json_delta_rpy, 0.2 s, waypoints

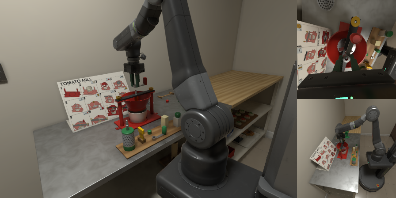R 548 -147 233, 0 0 -100, -98 -19 0, 23. Base. Camera -106 421 475, 65 -67 -36, -73 -69 -4

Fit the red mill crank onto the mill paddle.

{"arm": {"position": {"x": 0.1, "y": -0.5, "z": -1.7}, "rotation": {"roll": 0.0, "pitch": 0.0, "yaw": 0.7}, "grip": 0.00}}
